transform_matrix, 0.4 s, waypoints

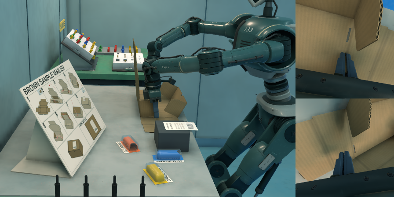R 509 -171 850, 11 44 -89, -2 90 45, 1. L 496 127 816, -14 -1 -99, -3 100 -1, 3. Base. Camera 641 1765 1398, -6 -95 -30, -100 5 4
right matrix: -0.993 -0.022 0.112 0.509 0.030 0.895 0.445 -0.171 -0.110 0.445 -0.889 0.850; gripper: 0.001
left matrix: -0.989 -0.031 -0.145 0.496 -0.030 0.999 -0.010 0.127 0.145 -0.005 -0.989 0.816; gripper: 0.003
base: 0.000 0.000 0.000

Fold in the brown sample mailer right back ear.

right matrix: -0.992 -0.024 0.127 0.561 0.045 0.857 0.514 -0.218 -0.122 0.515 -0.848 0.839; gripper: 0.000
left matrix: -0.986 -0.032 -0.165 0.495 -0.031 0.999 -0.009 0.129 0.165 -0.004 -0.986 0.801; gripper: 0.005
